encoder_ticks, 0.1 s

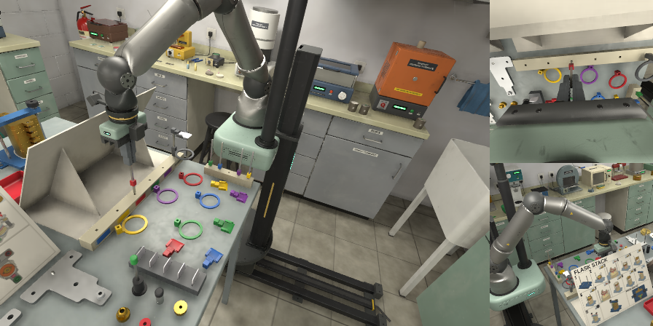R joints -68 35 4 89 -2 56 73, 225 538 158, 0 1 -100, 0 -100 -1, 4. Torso joints 568. Base. Camera -189 986 591, 18 -79 -58, -94 -32 14
1271,2443,2092,3061,2020,2686,2876,4,568,0,0,2048

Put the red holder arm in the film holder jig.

1272,2448,2092,3067,2019,2675,2875,0,568,0,0,2048
